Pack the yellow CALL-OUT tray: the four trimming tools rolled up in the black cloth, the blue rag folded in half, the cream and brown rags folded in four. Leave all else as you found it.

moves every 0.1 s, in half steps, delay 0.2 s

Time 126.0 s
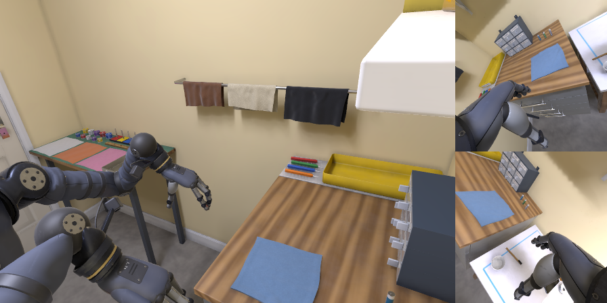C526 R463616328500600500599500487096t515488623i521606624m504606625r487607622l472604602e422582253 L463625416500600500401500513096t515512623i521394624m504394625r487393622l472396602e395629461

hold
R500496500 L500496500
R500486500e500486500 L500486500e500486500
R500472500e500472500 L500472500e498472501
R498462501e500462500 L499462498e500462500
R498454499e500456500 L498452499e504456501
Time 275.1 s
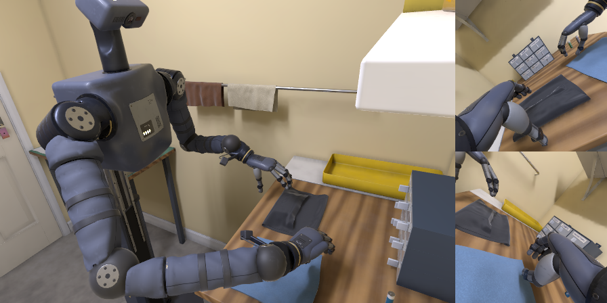C526 R549647385536588530569453555029t514525624i521569625m504569625r487570622l472571609e439609344 L534640454533592480421538547096t515509624i521398626m504395626r487397622l472398603e451625537

R505486517497520511500t501500500 L542488510503506510500t500496500i500503500m500505500r500505500l500503501
R505490519497522511500 L539490508503506510500t500492500i500504500m500504500r500505500l501506503
R507492519494522510500t500501500m500499500l500499500 L539492506501504510500i500505500m500506500r500505500l501506503
R507492519494522510500t500501500 L539496506501504510500t500493499m500504500r500505500l500508503
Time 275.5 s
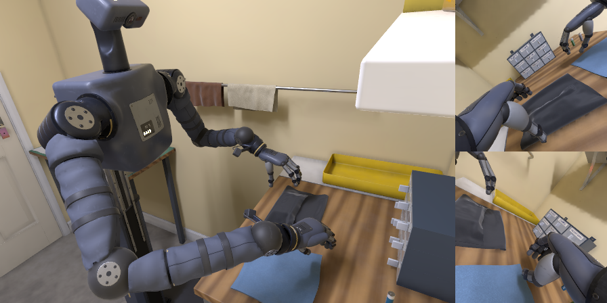C526 R550644388533592521581461544029t515525624i521568625m504569625r487569622l472571609e440607342 L543638457525595480420532550085t515503625i521404626m504404626r488403621l472403606e464621540

R509494518495522512500r500499500 L539496506501504510500t500497500i500504500m500506500r500505500l500503501
R509496518495522512500 L538496504503504510500t500497500i500509500m500505500r500505500l500506501
R509496518494522510500i500499500 L537498501503504510500t499496500i500505500m500506500r500507500l500506500
R507498521494522510500e523510531 L537500499503504510500t499495500i500504500m500502500r500505500l500504500
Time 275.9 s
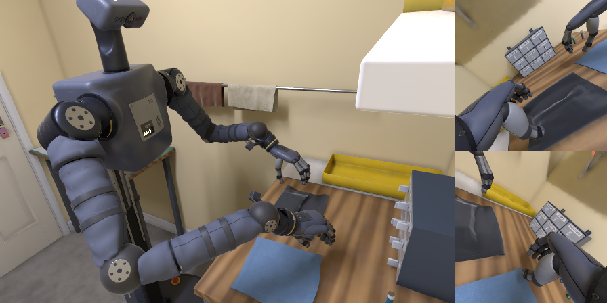C526 R551642392528595513590469531028t515526624i521568625m504568625r487569622l472570609e443611348 L552637458516597480419525553070t516495625i521410626m504409626r488410621l472410609e474617540

R507498521497522511500 L537498499502504508500t500493500m500503500r500505500l500502500
R507496521497522511500 L534500497502504508500t500499500i500504500m500505500r500504500l500505500
R507498521497520511500 L534504497504502509500t500496500i500505500m500507500r500505500
R508502523499520511500 L534508495506500507500r500505500l500505500
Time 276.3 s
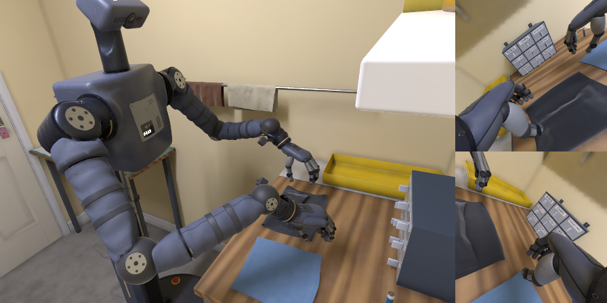C526 R553642396522597506596478516027t515526624i521567625m504568625r487568622l472570609e447613355 L560637458509598482419518556059t515489625i521416626m504414626r488417621l472416609e483614538

R510504522503520512500 L534510495506500507500t500495500i500505500m500506500r500505500l500504500
R507508521507520511500 L533514493504502507500i500505500m500506500r500505500
R507510521507522511500 L533518493504502507500t500496500i500506500m500506500r500505500l500504500
R508514523507522511500 L533522493506500507500t500495500i500505500m500505500
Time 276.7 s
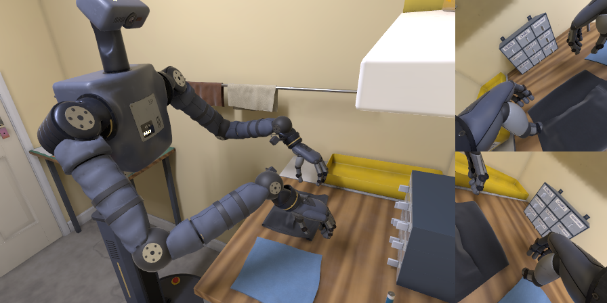C526 R555642400514599503599486501027t515526624i521567625m504568625r487568622l472570609e453614364 L567638458502599486419510558049t515486625i521421626m504422626r488423621l472422609e490612533

R510516524506520509500 L533524493506500507500t500495500i500505500m500504500r500504500l500504500
R509520525504520509500 L533526491506500507500t500495500m500503500
R509520525505520511500 L532528489506500507500t500495499i500504499m500502499r500504500l500503500
R509522527507522511500 L532530489506502507500t500498500m500502500r500501500l500501500
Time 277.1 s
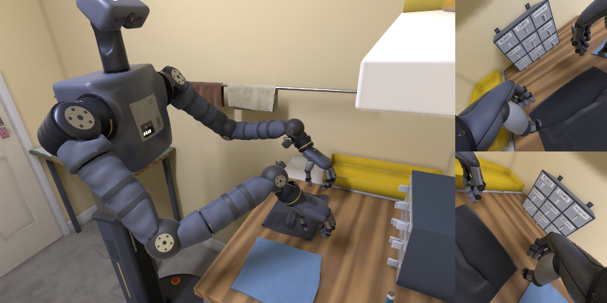C526 R556645406507600507599494484027t515526624i521567625m504568625r487568622l472570609e457615372 L574643456496599489419503559037t515480625i521428626m504429626r488428621l472427609e496610526

R509524527507522511500 L530530488506502507500t500495499i500504500m500502500r500502500l500502500
R505516519504514507500 L521522493505500505500t501485497i500508499m500504499
Lt500498500i500499500m500501500
R498500501 L500500500i500498500
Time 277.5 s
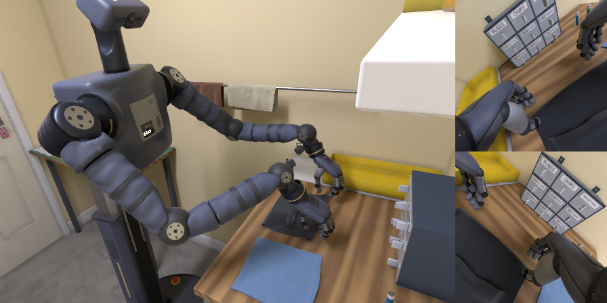C526 R558650411500599511595504468027t515526624i521567625m504568625r487568622l472570609e461614381 L581650454490599494420496560029t515476624i521433625m504431625r488431621l472429609e502608518

Li500496501
hold
R500506500 L500506500
R502514499 L502512499498500499500
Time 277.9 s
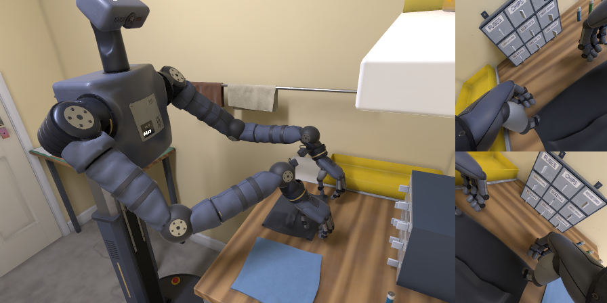C526 R558651412499599511594505466027t515526624i521567625m504568625r487568622l472570609e462613382 L582651454490599495420494559025t515473624i521433625m504433625r488432621l472430609e503607516

R499518498499500498500 L500516500
R498516501 L498516501499500498500
R498512501499500498500 L498514501499500498500
R500508500 L500510500
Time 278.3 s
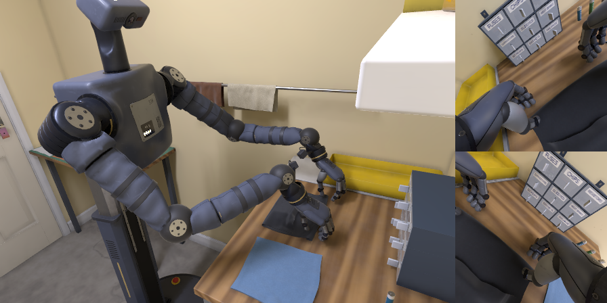C526 R558653412499599511594504466027t515526624i521567625m504568625r487568622l472570609e461614383 L582653454490599494420496559026t515473624i521432626m504433625r488432621l472430609e502608516

R500508500 L500508500
R500508500 L499506498
L500504500
hold
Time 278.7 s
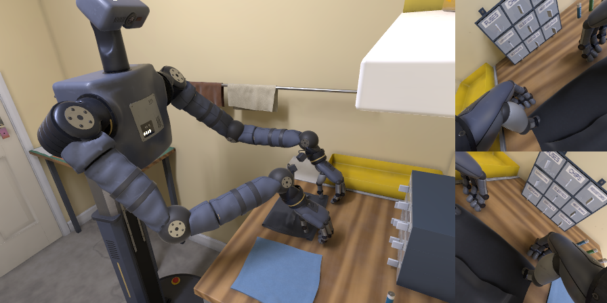C526 R558656412500599511594504466027t515526624i521567625m504568625r487568622l472570609e461615383 L582656454491599494420496559026t515473624i521432626m504433625r488432621l472430609e502609516

hold
R498502501t500502500i500499500m500499500r500498500l500498500 L498504501t500498500i500502500m500501500r500501500l500502500
R496502501t500504499r500495500l500495500 L497502503t500495499i500503499r500506500l500506500
R496502501t501512497i500494499m500497499r500495500l500495500 L495502503t501486496i500507498m500503499
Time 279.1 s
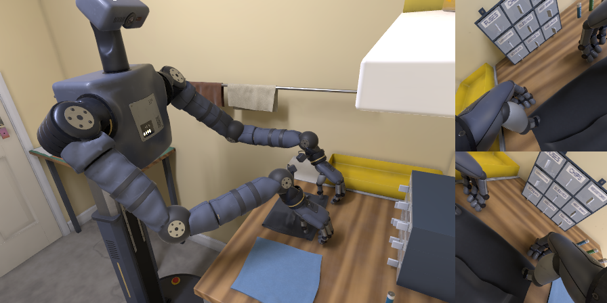C526 R558656412501599511594503466027t515526624i521567625m504568625r487568622l472570609e461615383 L582656454491599494420497559026t515473624i521433626m504433625r488432621l472430609e502609516

R496502501t501516496i500492498m500496499l501496500 L495502503t501483495i500509498m500504499r500505500l501504500
R496500501t502520493i499489497m500494499r500498500 L497502503t502480493i499510497m500506498
R496500501t502519493i499490497m501494499r500498500l500498500 L497500503t501487496i499507498l500502500
R496498501i500492498m501494499r500497500l500497500 L497498503t501491497i500506498m500504499r500502500l500502500
